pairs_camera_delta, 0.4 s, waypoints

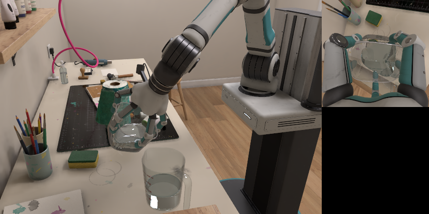R -81 47 774, -50 65 57, 74 66 -10, 112, tips 0 -62 147, 59 -18 146, 38 53 146, -38 53 146, -59 -18 146. Camera 602, 0 -91 -42

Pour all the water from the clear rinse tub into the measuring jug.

position x=+7 y=+6 z=-8 rotation rx=+3.7 ry=-6.6 rz=+5.7 grip=-16 thumb thumb_x=+0 thumb_y=+9 thumb_z=+0 index index_x=-17 index_y=+5 index_z=-1 middle middle_x=-11 middle_y=-17 middle_z=-1 ring ring_x=+11 ring_y=-16 ring_z=-1 little little_x=+18 little_y=+5 little_z=-1
